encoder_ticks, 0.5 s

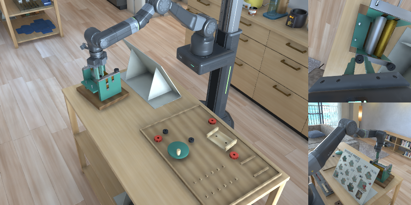R joints -7 65 34 1 82 66, 779 27 190, -1 1 -100, -86 -51 0, 27. Torso joints 491. Base. Camera 1240 1305 1073, -41 -66 -63, -85 53 0
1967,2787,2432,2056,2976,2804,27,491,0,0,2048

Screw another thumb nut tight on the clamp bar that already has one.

1967,2786,2438,2047,2964,3569,17,491,0,0,2048
